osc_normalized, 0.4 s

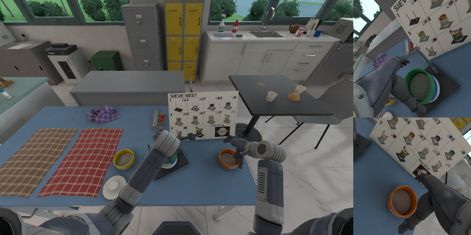R 456 -290 882, 0 0 -100, 98 21 0, 96, tips 15 -28 114, 21 121 114, 4 122 115, -13 123 112, -29 119 91. L 464 49 933, 0 0 -100, -96 -27 0, 96, tips 15 25 116, 21 -118 116, 4 -119 117, -13 -120 114, -28 -113 95. Base. Head 0 45. Camera 114 -1 1495, 71 0 -71, 0 -100 0

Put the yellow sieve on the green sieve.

[0.000, 0.000, 0.000, 0.000, 0.000, 0.000, -1.00, 0.000, 0.000, 0.000, 0.000, 0.000, 0.000, 0.000, 0.000, 0.000, 0.000, 0.000, 0.000, 0.000, 0.000, 0.000, 0.287, 0.187, 0.111, 0.000, 0.000, 0.000, -1.00, 0.000, 0.000, 0.000, 0.000, 0.000, 0.000, 0.000, 0.000, 0.000, 0.000, 0.000, 0.000, 0.000, 0.000, 0.000, 0.000, 0.000, 0.000, 0.000, 0.000]
